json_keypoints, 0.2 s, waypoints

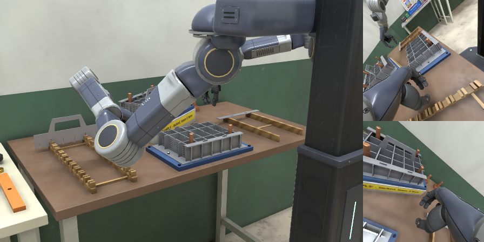R 573 -170 125, 1 0 -100, 100 -7 1, 32, tips 15 23 124, 24 70 125, 7 70 125, -10 40 66, -21 39 60. L 459 269 77, 0 0 -100, 0 100 0, 19, tips 15 -30 124, 24 -64 125, 6 -64 125, -10 -41 66, -21 -39 59. Base. Camera -590 765 505, 79 -54 -30, -56 -83 0
{"right": {"points": [571.8, -170.7, 244.8, 547.3, -168.4, 124.4, 599.6, -172.2, 125.2], "thumb": [14.8, 22.8, 124.4], "index": [23.7, 70.3, 125.4], "middle": [6.6, 70.1, 125.1], "ring": [-9.8, 39.9, 66.2], "little": [-21.0, 39.3, 59.8]}, "left": {"points": [458.1, 269.4, 197.4, 458.5, 288.5, 77.3, 458.6, 249.8, 77.4], "thumb": [14.7, -30.1, 124.0], "index": [23.5, -64.0, 125.0], "middle": [6.2, -63.6, 125.2], "ring": [-9.9, -40.6, 65.9], "little": [-21.3, -39.1, 59.4]}, "base": [0.0, 0.0, 0.000]}

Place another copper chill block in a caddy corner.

{"right": {"points": [709.7, -203.8, 242.7, 683.5, -201.8, 122.8, 736.0, -204.3, 122.7], "thumb": [14.7, 23.0, 124.4], "index": [23.5, 71.2, 125.7], "middle": [6.6, 70.5, 125.4], "little": [-20.7, 39.3, 60.0]}, "left": {"points": [458.0, 270.0, 197.6, 458.3, 288.6, 77.5, 458.5, 249.7, 77.8], "thumb": [14.8, -31.0, 123.5], "index": [24.1, -64.0, 125.0], "middle": [6.4, -63.9, 124.6], "ring": [-9.9, -40.6, 65.6], "little": [-21.1, -39.2, 59.3]}, "base": [0.5, -0.1, 0.000]}
